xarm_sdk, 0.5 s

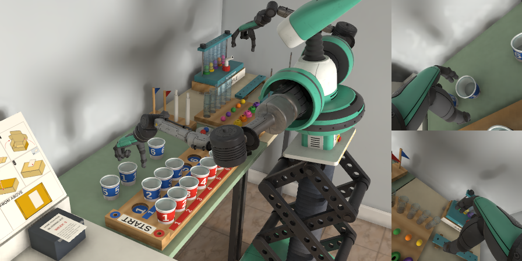R 491 -422 309, 6 -1 -100, 100 0 6, 82, tips 15 -1 124, 24 95 125, 6 95 126, -10 41 66, -22 39 60. L 536 399 112, 1 0 -100, -100 0 -1, 83, tips 15 2 124, 24 -95 125, 6 -95 125, -10 -40 66, -21 -39 59. Base. Camera -322 1481 998, 42 -76 -49, -87 -50 2
right.set_servo_cartesian([491.1, -422.2, 308.6, 176.7, 0.3, 90.1])
right.set_gripper_position(723)
right.move_thumb(15.0, -1.4, 124.2)
right.move_index(23.8, 95.5, 125.2)
right.move_middle(6.2, 95.0, 125.7)
right.move_ring(-9.7, 40.6, 65.9)
right.move_little(-21.6, 39.4, 59.5)
left.set_servo_cartesian([536.2, 399.4, 111.8, -179.7, 0.0, -89.7])
left.set_gripper_position(730)
left.move_thumb(14.8, 2.3, 123.9)
left.move_index(23.7, -95.4, 125.3)
left.move_middle(6.0, -95.0, 125.0)
left.move_ring(-9.7, -40.4, 66.3)
left.move_little(-21.4, -39.1, 59.2)
base.move(0.0, 0.0, 0.0)

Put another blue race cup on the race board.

right.set_servo_cartesian([491.1, -422.5, 308.4, 176.7, 0.3, 90.1])
right.set_gripper_position(727)
right.move_thumb(14.9, -1.4, 124.1)
right.move_index(23.8, 95.3, 125.8)
right.move_middle(6.2, 95.2, 125.7)
right.move_ring(-9.7, 40.6, 65.5)
right.move_little(-21.5, 39.4, 59.6)
left.set_servo_cartesian([566.5, 387.6, 111.7, -179.4, 0.1, -89.7])
left.set_gripper_position(735)
left.move_thumb(14.9, 2.6, 124.6)
left.move_index(23.7, -95.8, 126.0)
left.move_middle(5.9, -95.1, 124.9)
left.move_little(-21.1, -39.1, 59.3)
